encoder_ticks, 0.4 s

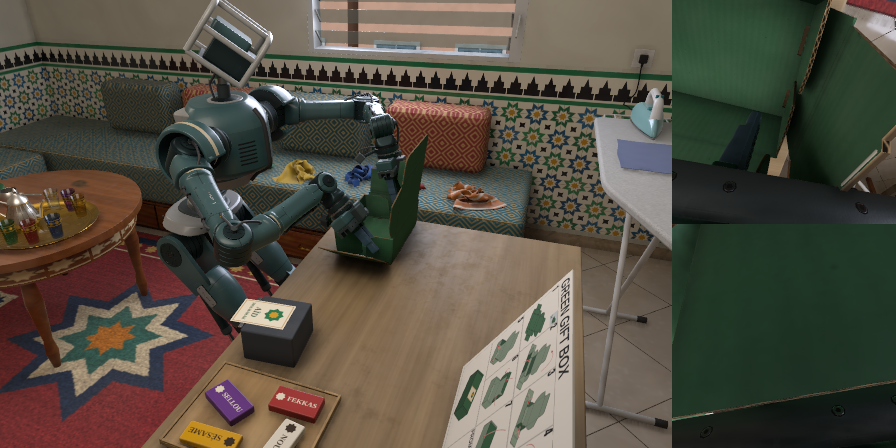R joints 63 36 -74 116 -154 88 -104, 526 -122 41, 71 -4 -71, 5 100 0, 2. L joints 88 32 -83 98 76 -88 65, 519 108 90, 27 -3 -96, 0 100 -3, 46. Torso joints 289. Base. Camera 893 -1221 725, -35 81 -47, 92 39 -2
2766,2460,1203,3368,299,3049,861,2,3052,2416,1102,3164,2913,1050,2793,46,289,0,0,2048

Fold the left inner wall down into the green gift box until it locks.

2765,2460,1202,3367,297,3046,859,0,3084,2428,1128,3200,2935,1013,2810,46,289,0,0,2048
